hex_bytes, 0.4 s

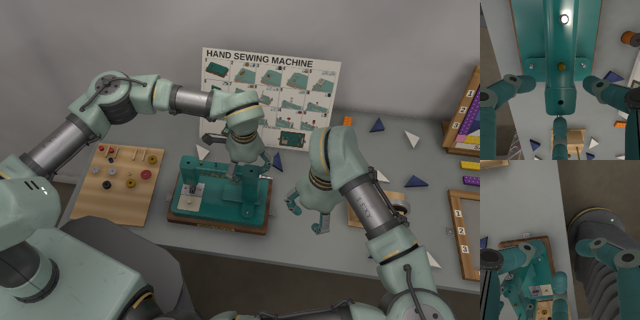R 163 757 376, 0 100 0, -73 0 -68, 41, tips 0 -29 147, 25 15 146, -25 15 146. L 24 842 550, 6 100 4, -37 -2 93, 61, tips 0 37 147, 34 -20 147, -34 -19 147. Base. Camera 1047, 1 83 56, 100 -1 0

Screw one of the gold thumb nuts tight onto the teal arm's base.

800800800800800800B4A800800800800800800800800800A6D9E1672802806A06B1D8007BB7F47B982A7EE8458237EE800800800
